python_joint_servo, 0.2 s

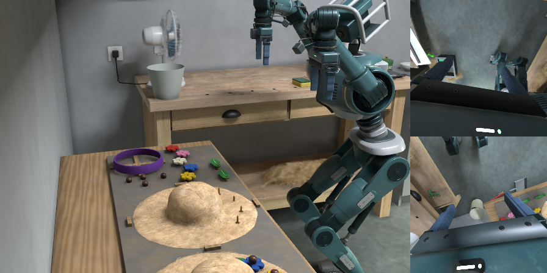R joints 147 -8 -121 57 -24 98 -128, 412 56 324, 0 0 -100, 0 100 0, 110. L joints 139 -8 95 83 42 98 103, 336 490 301, 0 0 -100, 0 -100 0, 110. Torso joints 266. Base. Camera 818 1755 639, -10 -93 -34, -99 11 -2
right.servo_j([2.565, -0.131, -2.114, 0.989, -0.427, 1.712, -2.232])
right.gripper.move(0.110)
left.servo_j([2.428, -0.138, 1.658, 1.452, 0.731, 1.704, 1.806])
left.gripper.move(0.110)
torso.move(0.266)
base.move(0.000, 0.000, 0.000)

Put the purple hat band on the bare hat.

pass
